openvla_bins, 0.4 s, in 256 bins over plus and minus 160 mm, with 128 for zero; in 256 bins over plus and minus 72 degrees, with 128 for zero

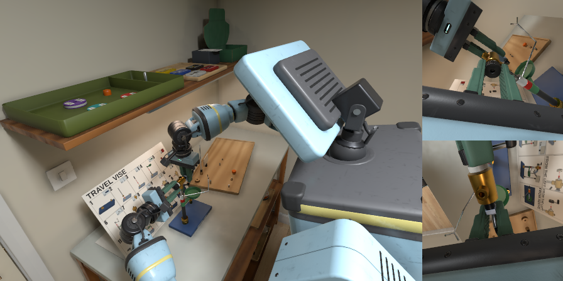R -95 149 903, 8 85 53, -89 -18 42, 13. L -133 173 834, 48 -43 77, 37 89 26, 24. Base. Camera 782, -4 -88 -48

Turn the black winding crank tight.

128 128 128 128 128 128 0 128 128 128 128 128 129 80 128 128 128
